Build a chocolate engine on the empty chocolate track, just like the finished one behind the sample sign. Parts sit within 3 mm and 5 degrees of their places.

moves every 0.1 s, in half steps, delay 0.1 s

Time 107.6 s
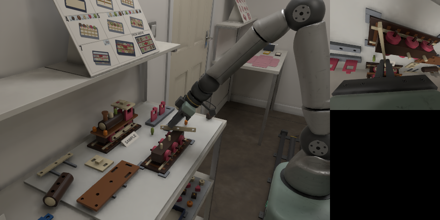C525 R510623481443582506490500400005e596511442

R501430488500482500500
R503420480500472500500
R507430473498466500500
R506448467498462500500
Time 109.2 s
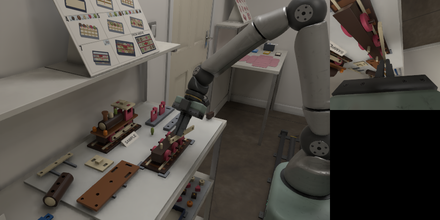C525 R515619451464582455579500438005e594511442

R505560489500478500500
R503538497500486500500
R502516499
R500506500
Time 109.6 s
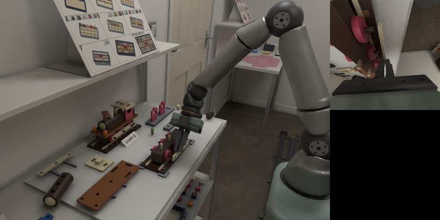C525 R517632448473582449588500453005e585517448

hold
hold
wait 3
R500498502
R497498503500498498500
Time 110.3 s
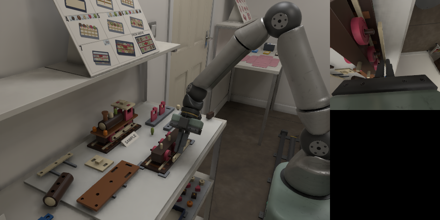C525 R517633448473582449588500453005e584517449

R495498505
R495500505
R495500505
R492500506
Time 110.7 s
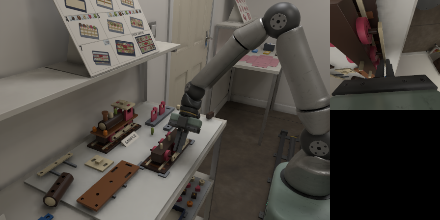C525 R516633449474582449589500454005e584517449

R490500506
R488500505
R491500504
R495500503
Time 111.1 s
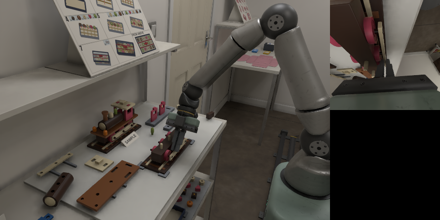C525 R513633450474582449589499454005e582518450

hold
hold
hold
R500500500500500500510
R500500500500500500505
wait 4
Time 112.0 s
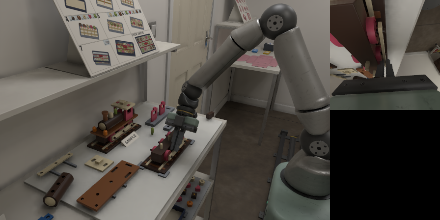C525 R513633450474582449589500454005e582518450

hold
hold
hold
hold
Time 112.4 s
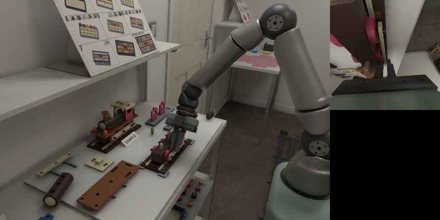C525 R513633450474582449589500454010e582518450

hold
hold
hold
R501494502
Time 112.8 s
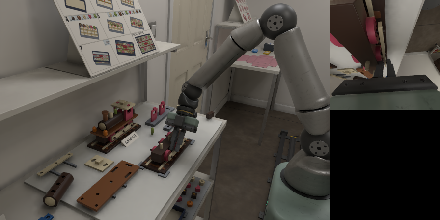C525 R513633450474582449589500454010e582518450

R503486505
R504476509
R501468513
R486462515503502503500
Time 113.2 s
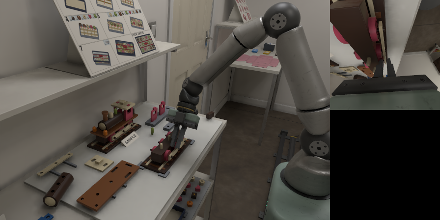C525 R514629452474582449589500454010e584517449

R463464516511504505500
R432474510517506508500
R404488505518506511518
R396498497520506511500
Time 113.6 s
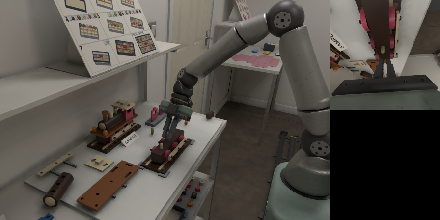C525 R503622455468585458587508451010e585516446

R395504491520508511500
R395510484518508511500
R395516482516506510500
R398518481514504510500
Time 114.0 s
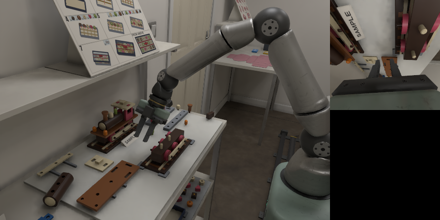C525 R480624452460587471584521449028e575521443

R400518481513502507500
R400520481511502507500
R399522483509502504500
R398524487509500504500
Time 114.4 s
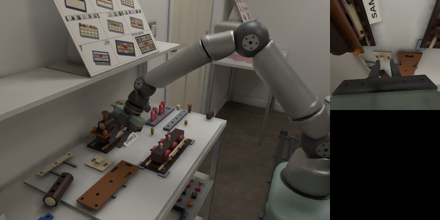C525 R458627448456587479582530450028e561530439

R398524489507498504500
R399520494506498501500
R399520500506498501500
R405518499506496501500
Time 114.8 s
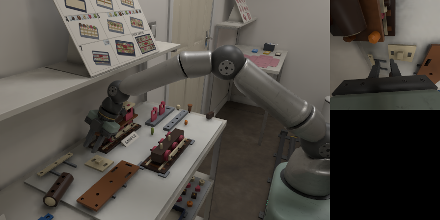C525 R435632447455588483582533453028e546546436

R419514503504496501500
R444510503504498501500
R466508504
R483502502
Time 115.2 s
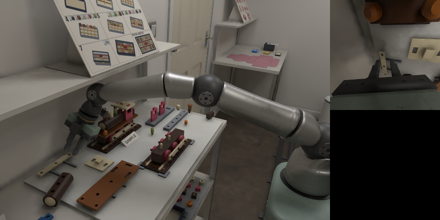C525 R420635447456588485583534456028e534568436

R493502502500500500500
hold
hold
hold
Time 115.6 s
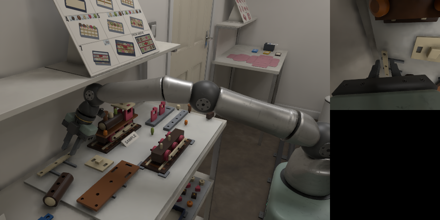C525 R419635447456588485583534456028e533573437

hold
hold
R496510499
R494520501
R491526502500498500500
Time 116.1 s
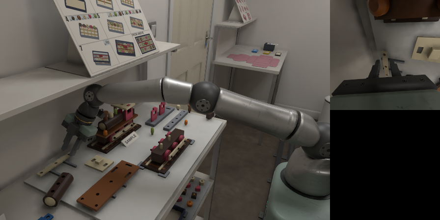C525 R418636447456588485583534456028e532574437

R489524501
R492518500
R496510499
hold
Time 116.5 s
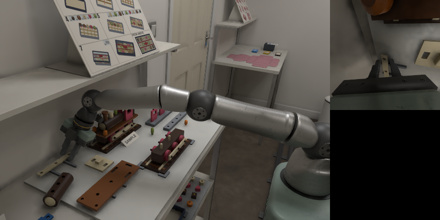C525 R416640447456588485583534457028e531581438

hold
R500500500500500500484
hold
hold
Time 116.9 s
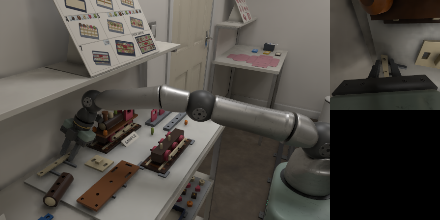C525 R416641447456588485583534457018e531581438

hold
hold
hold
hold
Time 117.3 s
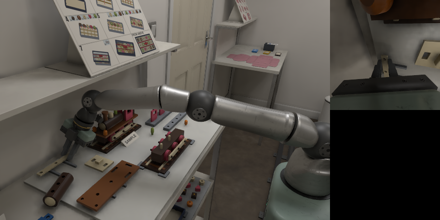C525 R416641447456588485583534457018e531581438

R500494500
R502486500
R513478499
R530478497499502498500
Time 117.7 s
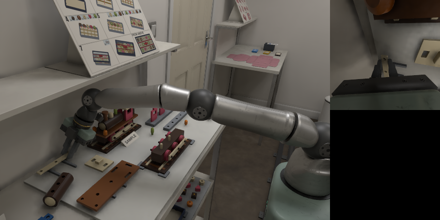C525 R417639447456588485583534456018e531580438

R556482497499504494500
R580492501499504489500
R598496505497506487500
R606496512496510484500
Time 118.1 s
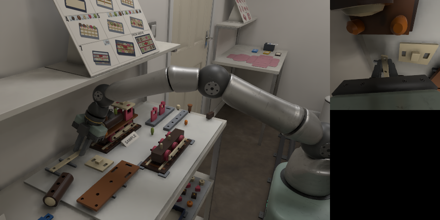C525 R431636447459590485583530454018e537560435

R609492519494512482500
R607490524493512480500
R604490530491514477500
R603486532490516475500
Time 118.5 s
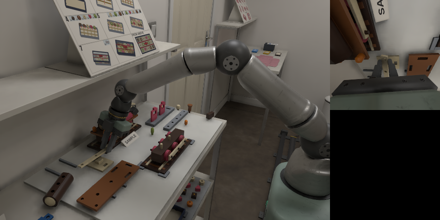C525 R454634451470594484582517445018e548542435

R602484536486518474500
R600482539484520473500
R595482542481520475500
R589482540480520474500
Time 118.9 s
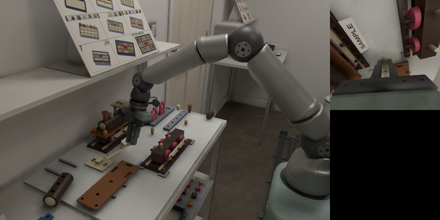C525 R473631458483596478576499435018e557533438

R583482539480520474500
R577482538477520476500
R571484536477520478500
R566486535474518479500
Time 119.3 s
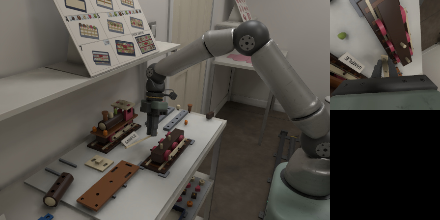C525 R492627466495594465563476426018e562530444

R562486534474518481500
R558488533474518481500
R555490528471518483500
R551492527471518485500
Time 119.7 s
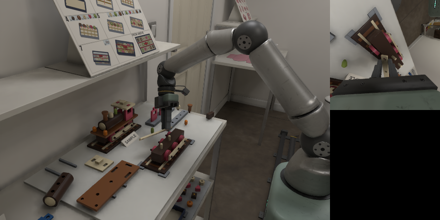C525 R507624474503584446545450426018e565531452

R547494526471516485500
R544496523470516487500
R538498520470516488500
R539500518470516488500
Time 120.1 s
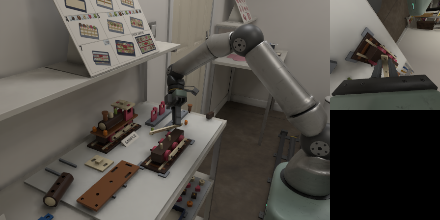C525 R516622479503571430531433433018e566534461

R535504517467516490500
R534506514467514492500
R528508511469512492500
R523508508473512493500
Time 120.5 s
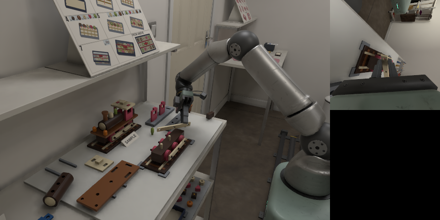C525 R525623483498550413517415450018e567540471

R517508506479510495500
R512506503486506499500
R506502501492502500500
hold
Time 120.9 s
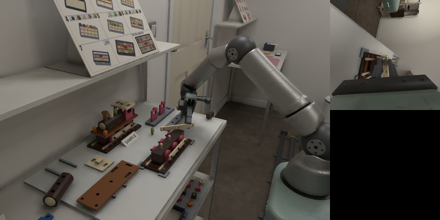C525 R528625484493537407512408462018e567545477

hold
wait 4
R500502498
R503506497
R502510499500502500500
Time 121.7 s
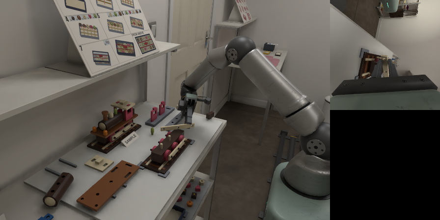C525 R529625484494537407512408463018e567546478

R502512499
R502510500
R500506500
hold
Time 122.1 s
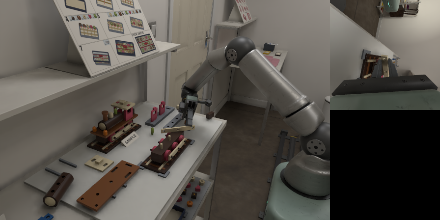C525 R529627483493537407512408463018e567547478

hold
hold
R500500500500500500510
hold
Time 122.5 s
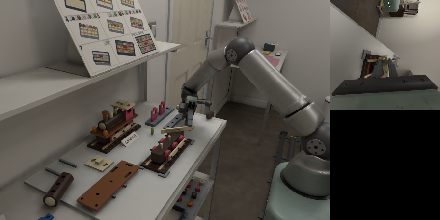C525 R529627483493536407512408463018e567547478

hold
hold
hold
hold
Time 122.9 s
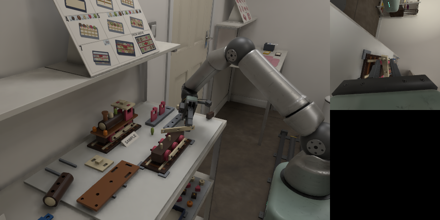C525 R529627483493536407512408463028e567547478

R501498506
R501494515
R502490525504500501500
R503484532509498504500e520492511
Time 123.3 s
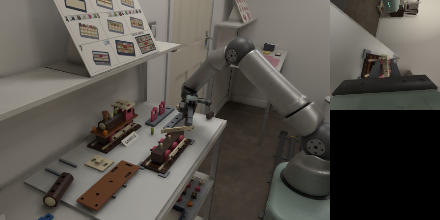C525 R529627484493536407512408463028e567547479

R503482523520498509500e531472501
R501486511530498512493e528452478
R499488498534498514500
R497490495535498515500
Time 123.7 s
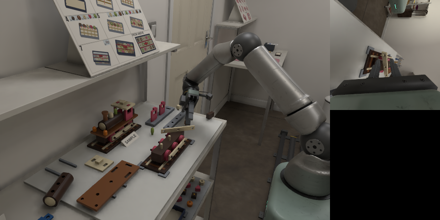C525 R530623490491549413518415450026e572541478

R498490493535500515500
R496490491535500517500
R496492491533500518500
R496492491533502518500
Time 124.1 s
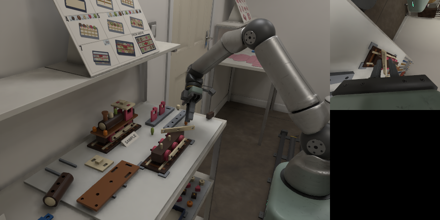C525 R529621488485569429527434430021e578529467

R495494488533504518500
R495494488532504520500
R495494488532506520500
R495496488532506520500
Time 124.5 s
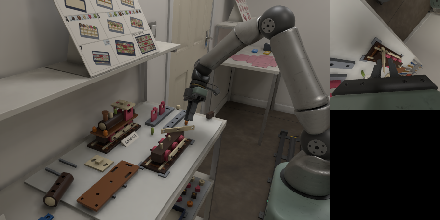C525 R528620486472581448534457416021e586519456

R495496488530508522500
R494498490529508524500
R494498490526508521500
R494500492522508518500
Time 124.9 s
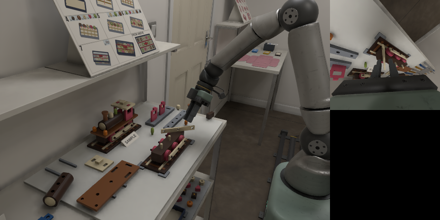C525 R527619483456584469534484407021e596512446

R495502495517506514500
R499502498510504509500
hold
R500500500501502502500
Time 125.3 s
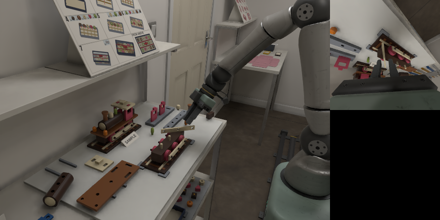C525 R526619482446582482530500405021e601509442

hold
R500500500500500500500
hold
hold
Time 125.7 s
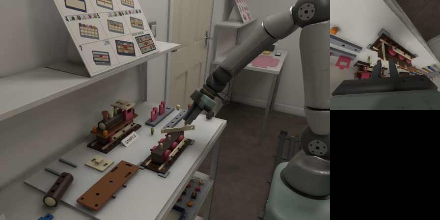C525 R526619482445582483529500404021e601509442

hold
R498508501
R496518501
R494524501
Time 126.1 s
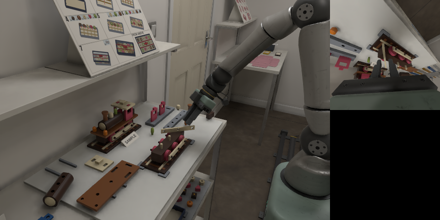C525 R525620482445582483529500404021e600510442

R494522499500502498500
R496516499
R498510500500500500500
hold
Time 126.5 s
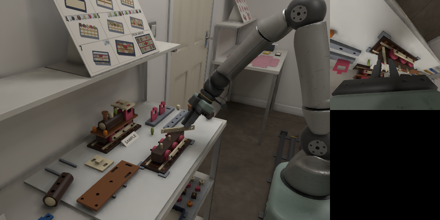C525 R524625482446582484529500404021e598511444

hold
hold
R500500500500500500480
hold
hold
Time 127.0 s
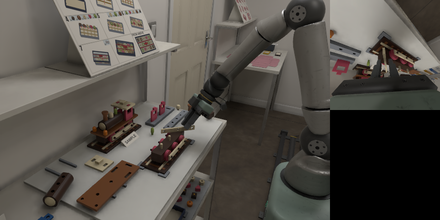C525 R524625482445582484529500404021e597511445

hold
hold
hold
hold
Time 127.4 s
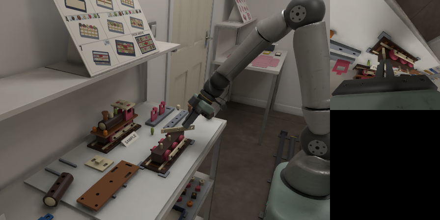C525 R524625482445582484529500404005e597511445

R500494500
R500486500
R500474498
R497462497500496500500
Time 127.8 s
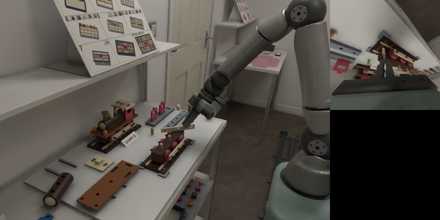C525 R524624482445582484529500404005e598511444

R489452495500484500500
R477452492498474500500
R467468490498468500500
R460488486500466500500
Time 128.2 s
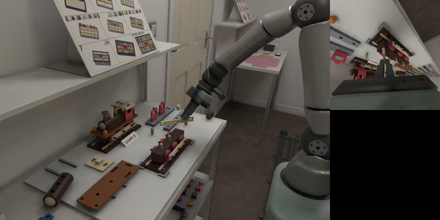C525 R522614481448582478539500408005e600510442

R454504487500466502500
R452514484500466502500
R452528486500466500500
R452538486500464500500
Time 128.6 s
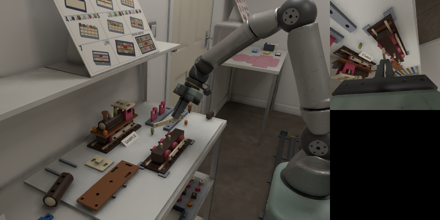C525 R512614478455582465562500421005e591514447

R456548487500466502500
R462554488500468502500
R469554490500470500500
R477550492500474500500
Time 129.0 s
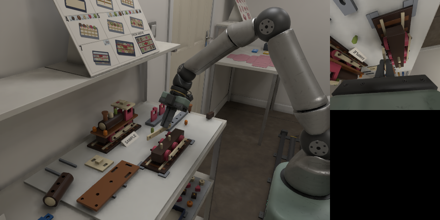C525 R503624475466582454580500440005e578522455

R489538495500482500500
R496524499500490500500
R498512500500494500500
hold
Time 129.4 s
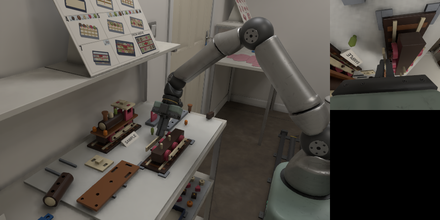C525 R499633474473582449588500453005e571529460

hold
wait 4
R502500500
R504500499
R508500500
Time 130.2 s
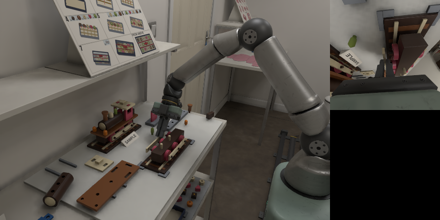C525 R499633474474582449589500454005e571529460

R509500498500502500500
R509498498
R509498498
R511500497
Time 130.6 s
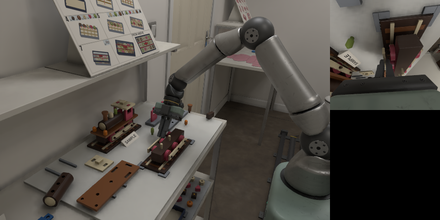C525 R501633474473582449588500453005e572528460

R512502495
R508500494
R505500497
hold
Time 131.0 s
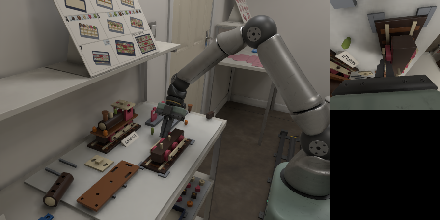C525 R503633473473582449588500453005e573527459

hold
hold
R500500500500500500510
R500500500500500500505
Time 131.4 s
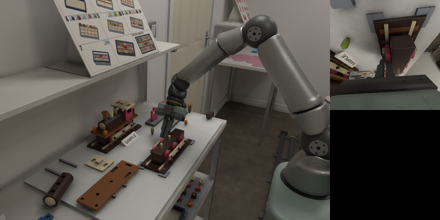C525 R504633472473582449588500453005e574527459

hold
hold
hold
hold
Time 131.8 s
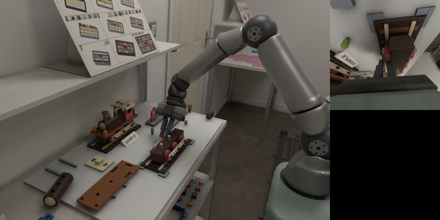C525 R503633472473582449588500453010e574527459

hold
hold
hold
R500494502
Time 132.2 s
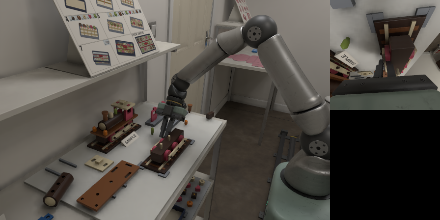C525 R504633472473582449588500453010e574527459

R501488504
R504480507
R508472510
R513462507502500499500
